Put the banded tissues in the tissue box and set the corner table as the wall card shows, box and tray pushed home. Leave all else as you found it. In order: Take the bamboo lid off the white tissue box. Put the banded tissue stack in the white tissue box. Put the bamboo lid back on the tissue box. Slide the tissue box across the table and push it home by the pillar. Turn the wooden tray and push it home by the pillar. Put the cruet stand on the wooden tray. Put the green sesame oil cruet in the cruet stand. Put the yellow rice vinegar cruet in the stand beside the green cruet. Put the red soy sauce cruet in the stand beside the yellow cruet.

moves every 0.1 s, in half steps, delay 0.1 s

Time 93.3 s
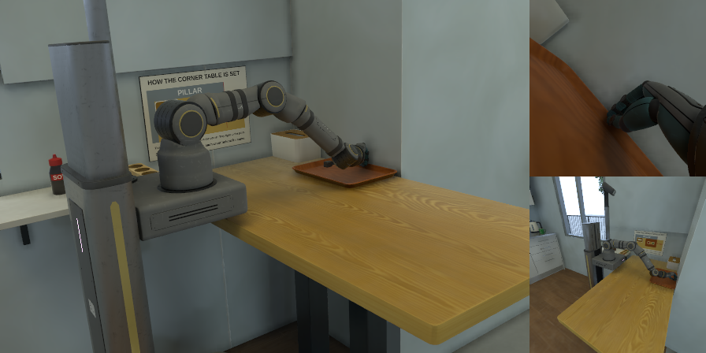C515 R579611682532575558536434566000t513534604i518543605m504537603e503544610

R467440479500494500500t500462499i499534500m499541502
R448422475497486497500t500469497i499525497m500535499
R424414470495474491500t501483497m502526496
R398420468492462488500t500495499m502514497
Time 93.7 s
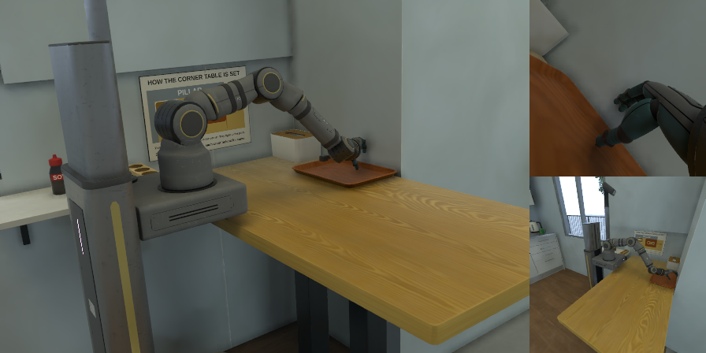C515 R574604679530576558534434567066t512499605i518578607m502576606e500533610

R378428467490454487500m501502500
R368440471490448484500t500502501m500497501
R361448472490448484500m499496501
R358456472493446484500
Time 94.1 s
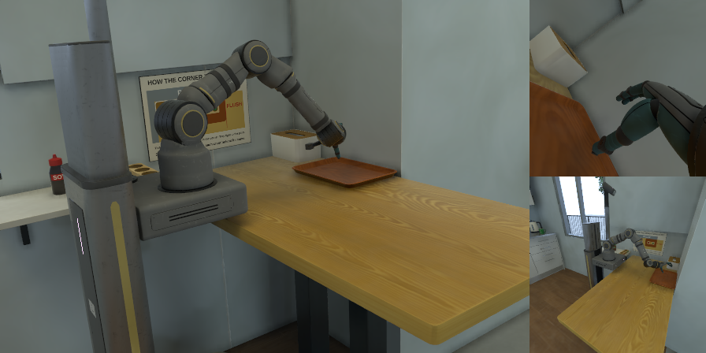C515 R556591673523577560512436576078t512494604i518583605m504586605e493516607

R356460474492446486500
R356466474495446486500e448444483
R356470474493446484500e445448483
R355472472496446484500
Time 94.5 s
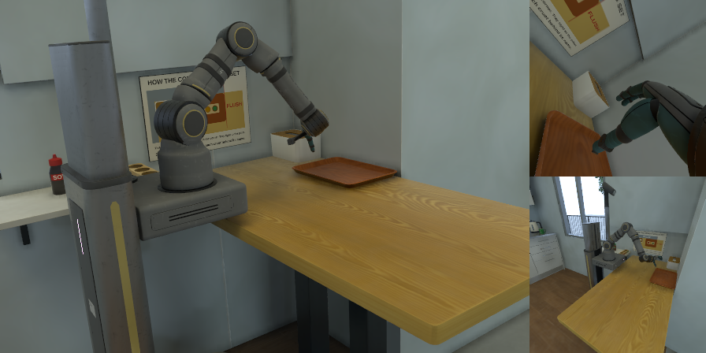C515 R531584669512578562482440578076t512495605i518584605m503584605e485504604

R355474472496446484500
R354476471496446484500
R354478471496446484500
R354478471499444484500
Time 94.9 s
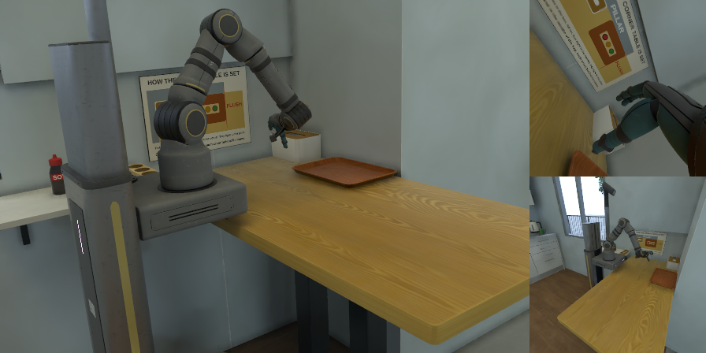C515 R507580664501579562454445570076t513495605i518584605m503584605e476496600

R354480471499444484500
R355482469499442484500
R354484468499442484500
R355486469499442484500
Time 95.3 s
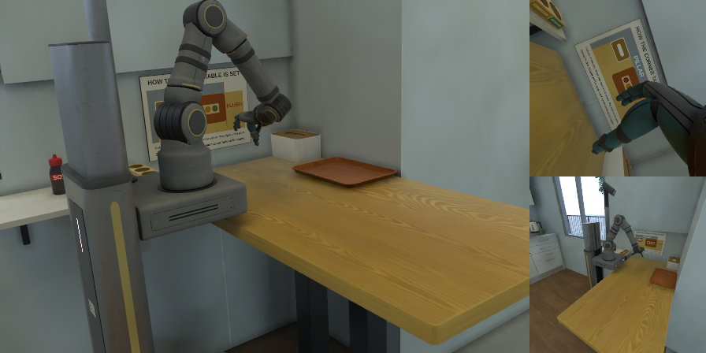C515 R482577659489580559429452552076t513495605i518584605m503584605e467490593

R355488469500442483500
R355488469500440483500
R357490468500440483500
R361492470500440483500
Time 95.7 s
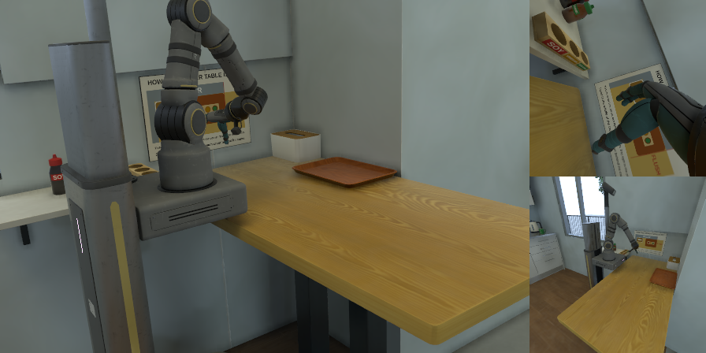C515 R457575654479581554412460525076t513495605i518584605m503584605e459487586

R365496471502442482500
R369500473502442482500
R373504474502442482500
R380508479502442482500
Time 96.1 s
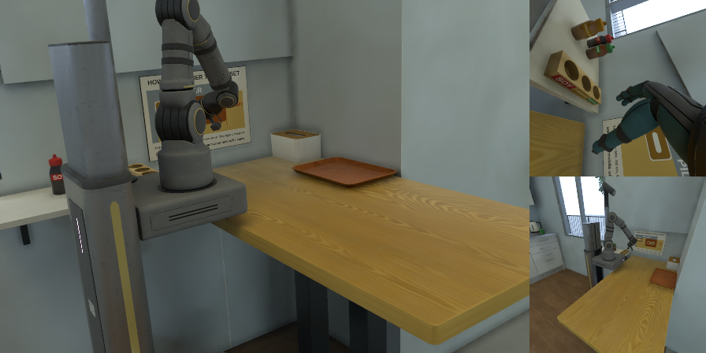C515 R433574649471584545405471492076t513495605i518584605m503584605e453485581

R389512482503442483500
R401518486503446483500
R420526488503450483500
R444528493505460485500
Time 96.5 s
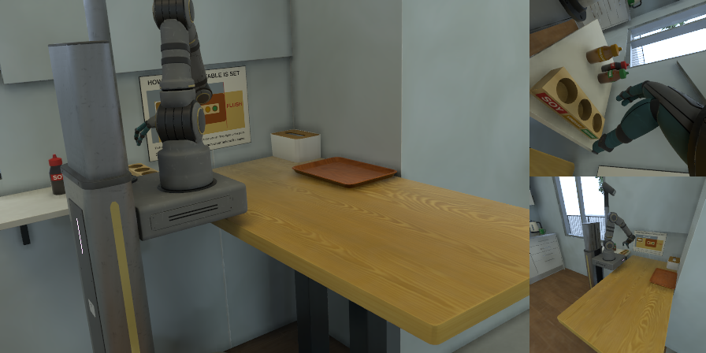C515 R413576645466587536410482460076t513495605i518584605m503584605e451486584

R468530495503470489500
R484522498502480493500
hold
hold
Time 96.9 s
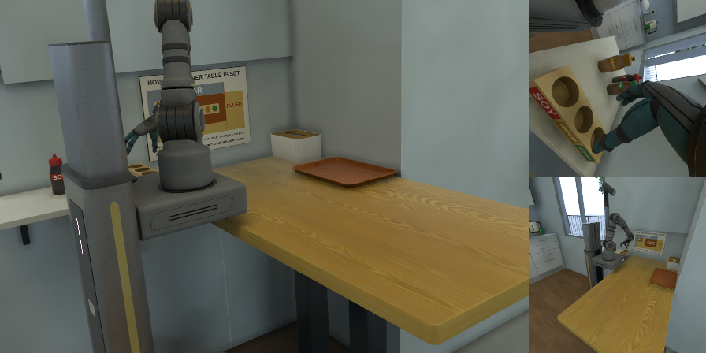C515 R405582644466589530419489442076t513495605i518584605m503584605e449487591

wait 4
R504500499
hold
hold
hold
R501512499
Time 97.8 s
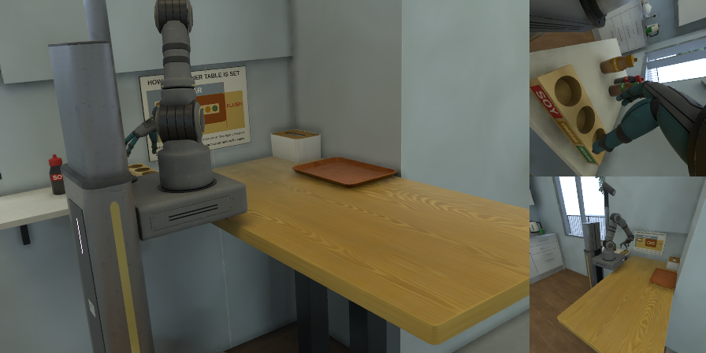C515 R405582644466589530420490441076t513495605i518584605m503584605e449488592

R500528500501502499500
R500548500
R500560500501502499500
R500560500e495520544
